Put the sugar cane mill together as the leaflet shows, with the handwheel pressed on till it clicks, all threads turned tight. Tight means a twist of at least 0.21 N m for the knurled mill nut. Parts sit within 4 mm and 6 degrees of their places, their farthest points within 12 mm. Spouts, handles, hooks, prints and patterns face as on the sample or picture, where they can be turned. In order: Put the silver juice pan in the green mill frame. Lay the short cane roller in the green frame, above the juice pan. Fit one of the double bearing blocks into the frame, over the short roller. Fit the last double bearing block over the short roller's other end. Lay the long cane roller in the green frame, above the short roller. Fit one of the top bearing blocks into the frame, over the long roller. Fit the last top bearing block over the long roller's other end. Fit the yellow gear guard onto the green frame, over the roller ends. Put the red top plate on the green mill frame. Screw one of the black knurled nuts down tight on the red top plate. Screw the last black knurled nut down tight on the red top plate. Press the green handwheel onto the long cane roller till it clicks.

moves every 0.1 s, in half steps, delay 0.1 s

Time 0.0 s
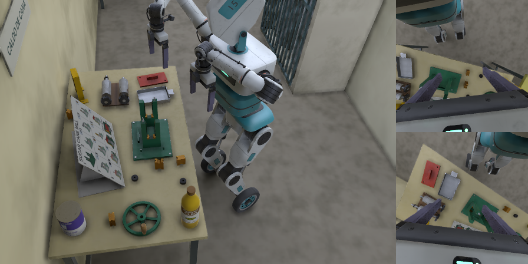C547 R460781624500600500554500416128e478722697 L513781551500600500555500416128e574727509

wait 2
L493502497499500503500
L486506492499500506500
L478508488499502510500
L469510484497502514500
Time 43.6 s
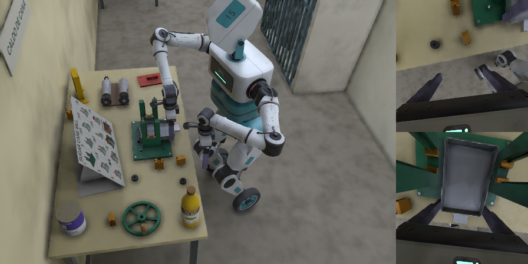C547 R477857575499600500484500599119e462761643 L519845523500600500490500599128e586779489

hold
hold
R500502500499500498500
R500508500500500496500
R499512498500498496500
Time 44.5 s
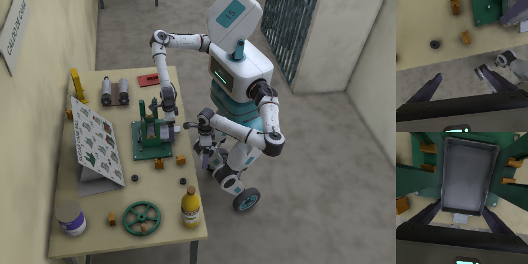C547 R477860574504600500483500599119e460765643 L519845523500600500490500599128e586779489

R489498497
hold
hold
hold
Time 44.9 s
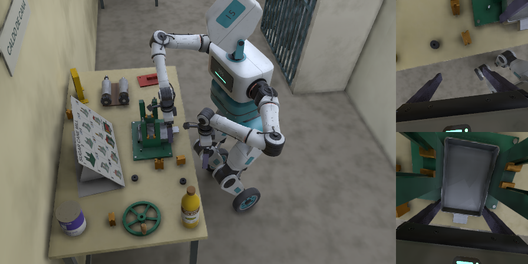C547 R475860574504600500484500599119e460766643 L519845523500600500490500599128e586779489

R496500500498500501510
hold
hold
R497500499501500502500
hold
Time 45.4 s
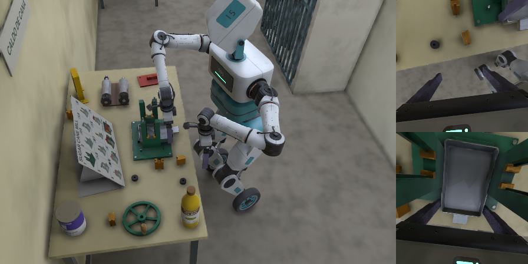C547 R474860574504600500484501599128e460765643 L519845523500600500490500599128e586779489

hold
hold
R501490502
R501474502
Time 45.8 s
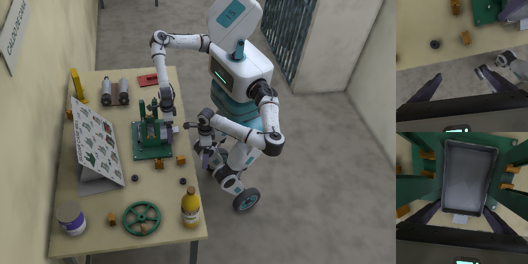C547 R474860574503600500484500599128e460765643 L519845523500600500490500599128e586779489

R500450500
R500432500e509462511
R498418501
R498414504500498500500
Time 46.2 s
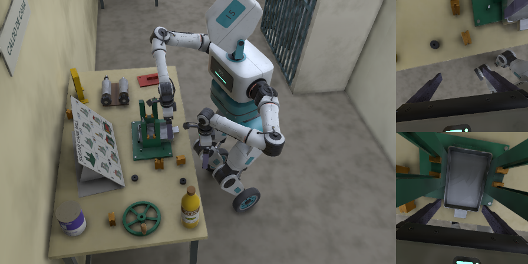C547 R474850574503600500484501599128e461760645 L519845523500600500490500599128e586779489

R496412505
R494412506500496500500
R492412510500494500500
R488412515502492499495
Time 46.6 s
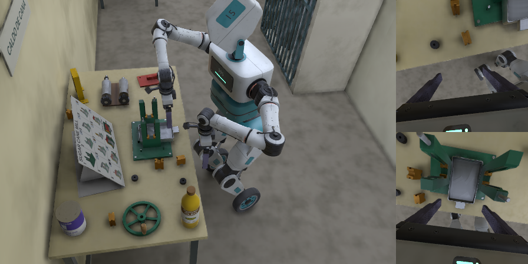C547 R474831575503600500482501598128e463752649 L519845523500600500490500599128e586779489

R481410522502486499500
R470412531500482500500
R458428545498474501500
R449448558498466501500
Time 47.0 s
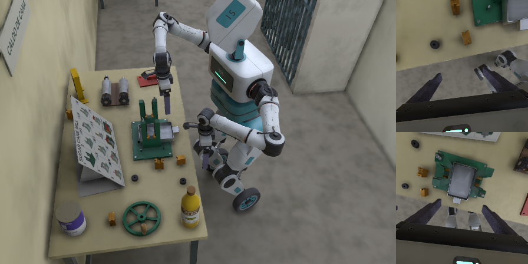C547 R469811580503600500472501596126e465746655 L519845523500600500490500599128e586779489

R443472564500464500495
R442490565500464500500e489510554
R442502565501462502495
R441508563499462503500
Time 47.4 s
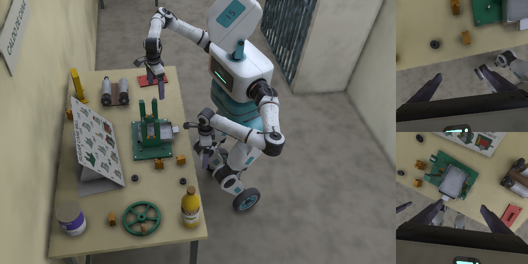C547 R457804593503600500448502585118e463747668 L519845523500600500490500599128e586779489

R442514565501462502495
R442518565501462502500
R441522563500462500495
R442526565500462500500
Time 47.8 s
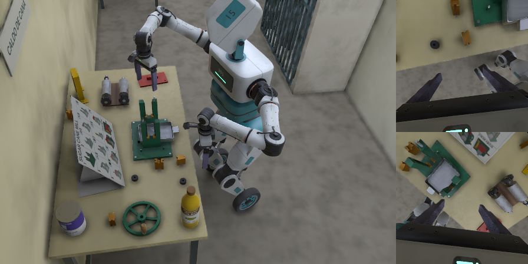C547 R444806608502600500425501567108e460752680 L519845523500600500490500599128e586779489

R442528565499462503495
R442528565499462503500e502522544
R441528563501462502495
R441530563501462502500
